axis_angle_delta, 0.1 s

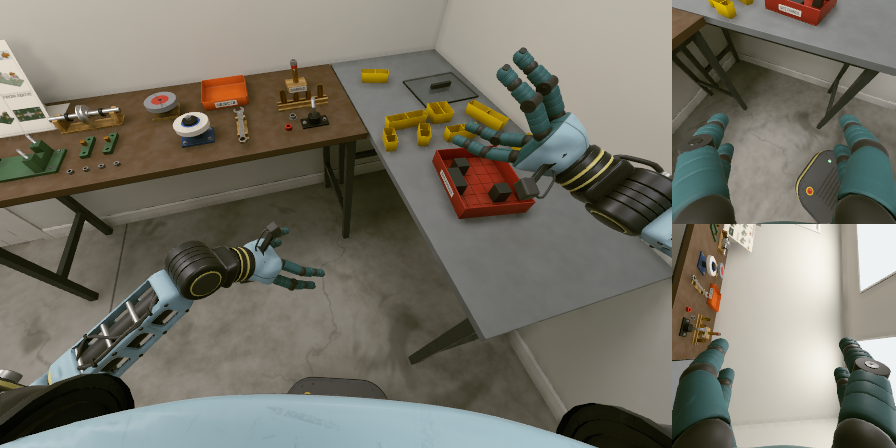R 499 -201 445, 63 76 19, -28 -1 96, 112, tips 19 -66 131, 19 66 131, -19 66 131, -19 -66 131. L 387 103 150, 48 -53 -70, -74 -67 0, 112, tips 19 66 131, 19 -66 131, -19 -66 131, -19 66 131. Base. Head 3 56. Camera 126 2 671, 56 3 -83, 5 -100 0

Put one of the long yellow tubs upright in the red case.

right position: -0.1 -1.7 -13.3; rotation: 0.27 0.82 -0.51 30.6; thumb: 0.0 0.0 0.0; index: 0.0 0.0 0.0; middle: 0.0 0.0 0.0; ring: 0.0 0.0 0.0
left position: -0.1 0.0 0.0; rotation: -0.68 -0.73 0.01 0.1; index: 0.0 0.0 0.0; middle: 0.0 0.0 0.0
base: 0.0 0.0 0.0
head: 0.0 -0.1
